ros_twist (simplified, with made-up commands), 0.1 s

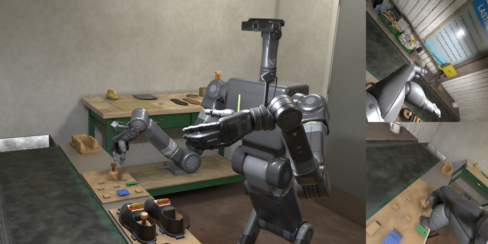R 406 -421 124, 10 0 -100, -6 -100 0, 20, tips 15 22 125, 15 71 125, 6 44 74, -10 40 66, -21 39 60. L 589 213 445, 24 -96 -12, -92 -26 29, 96, tips 15 12 123, 21 -106 124, 4 -106 125, -13 -107 122, -28 -104 102. Base. Camera 1312 908 688, -67 -70 -24, -73 68 4

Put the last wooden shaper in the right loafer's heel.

right_twist: {linear: {x: -0.059, y: -0.173, z: -0.020}, angular: {x: -0.03, y: 0.23, z: -0.73}}
right_gripper: {position: 0.019}
right_thumb: {thumb_x: 0.000, thumb_y: 0.000, thumb_z: 0.000}
right_index: {index_x: 0.000, index_y: 0.000, index_z: 0.000}
right_middle: {middle_x: 0.000, middle_y: 0.000, middle_z: 0.000}
right_ring: {ring_x: 0.000, ring_y: 0.000, ring_z: 0.000}
right_little: {little_x: 0.000, little_y: 0.000, little_z: 0.000}
left_twist: {linear: {x: 0.000, y: -0.003, z: 0.000}, angular: {x: 0.00, y: 0.00, z: 0.00}}
left_gripper: {position: 0.096}
left_thumb: {thumb_x: 0.000, thumb_y: 0.000, thumb_z: 0.000}
left_index: {index_x: 0.000, index_y: 0.000, index_z: 0.000}
left_middle: {middle_x: 0.000, middle_y: 0.000, middle_z: 0.000}
left_ring: {ring_x: 0.000, ring_y: 0.000, ring_z: 0.000}
left_little: {little_x: 0.000, little_y: 0.000, little_z: 0.000}
cmd_vel: {linear: {x: 0.000, y: 0.000}, angular: {z: 0.00}}
